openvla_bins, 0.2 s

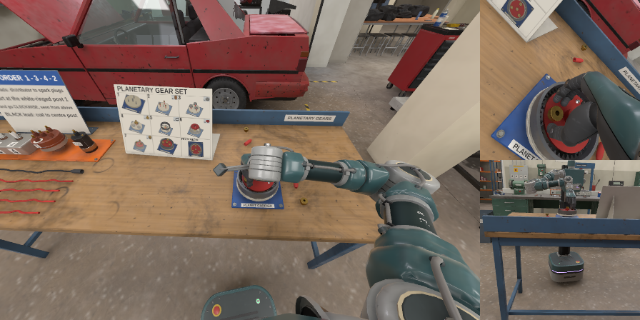R 27 63 565, 0 67 75, -13 -74 66, 36, tips 14 21 124, 24 71 126, 7 73 125, -10 41 62, -21 39 57. Base. Head -9 48. Camera 1391, 0 -67 -74

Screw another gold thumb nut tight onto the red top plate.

128 127 128 128 128 128 93 128 128 128 128 128 128 128 128 128 128 128 129 128 128 128 128 128 128 128 128
